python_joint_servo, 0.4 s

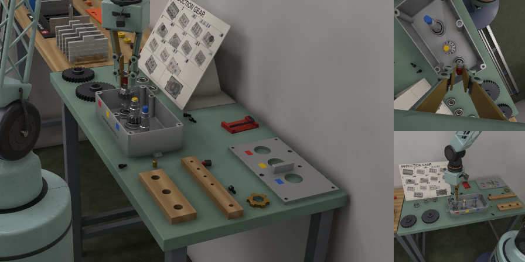R joints 53 14 130 0 37 -15, 341 -408 126, 0 0 -100, 62 79 0, 19. Torso joints 26. Base. Camera -1310 152 869, 80 -39 -46, -41 -91 5
arm.servo_j([0.919, 0.238, 2.265, 0.000, 0.639, -0.254])
arm.gripper.move(0.019)
torso.move(0.026)
base.move(0.000, 0.000, 0.000)

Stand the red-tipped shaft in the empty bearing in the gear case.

arm.servo_j([0.918, 0.238, 2.268, -0.001, 0.635, -0.253])
arm.gripper.move(0.000)
